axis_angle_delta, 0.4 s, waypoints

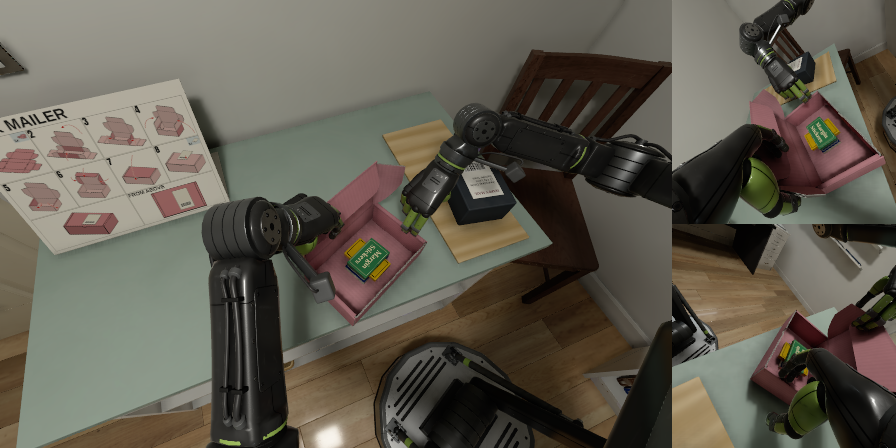R 450 -142 889, 1 -4 -100, -1 100 -4, 51, tips 15 14 125, 24 80 125, 6 81 125, -9 40 66, -22 39 60. L 533 95 988, 10 3 -99, -6 100 2, 58, tips 12 -10 124, 24 -83 126, 7 -81 125, -10 -41 62, -21 -40 56. Base. Camera 344 233 1471, 35 -35 -87, -71 -71 0

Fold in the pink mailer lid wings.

right position: -0.1 -0.3 -1.4; rotation: -0.99 0.12 -0.11 2.2; gripper: 5.7; thumb: 0.0 0.0 0.0; index: -0.2 0.8 0.1; middle: 0.1 0.2 0.2; ring: 0.0 0.0 0.0; little: 0.0 0.0 0.0
left position: 0.1 -2.2 0.0; rotation: -0.98 -0.20 -0.04 1.8; gripper: 5.7; thumb: 0.3 -0.2 0.0; index: 0.0 -0.1 0.0; middle: 0.0 -0.3 0.0; ring: -0.1 0.0 0.2; little: 0.0 0.0 0.1
base: 0.0 0.0 0.0
